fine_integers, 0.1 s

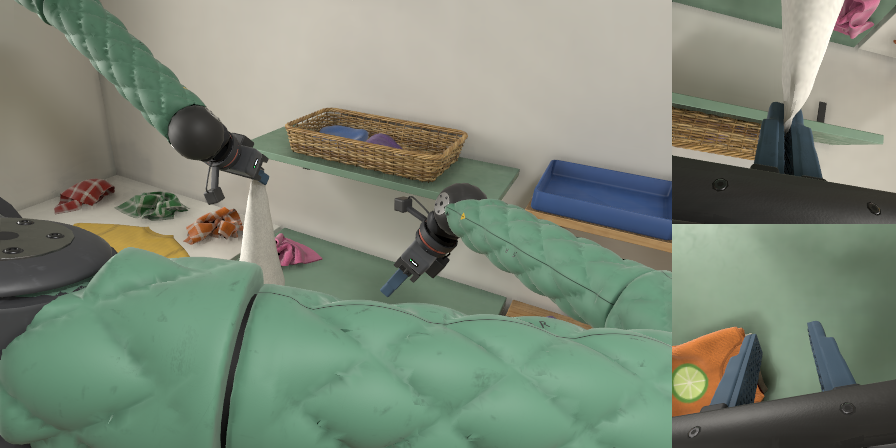R 703 -265 1031, 0 50 -87, 100 0 0, 40. L 705 40 1173, 77 0 -64, 0 100 0, 3. Base. Camera -31 -546 1558, 77 43 -46, 50 -87 3
70312,-26544,103075,-19278,-19253,-5183,4016,70474,4048,117292,56,22622,-27,299,0,0,0

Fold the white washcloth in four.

70321,-26553,103069,-19278,-19253,-5182,4016,70471,4028,117296,74,22623,-36,32,-4,-9,0
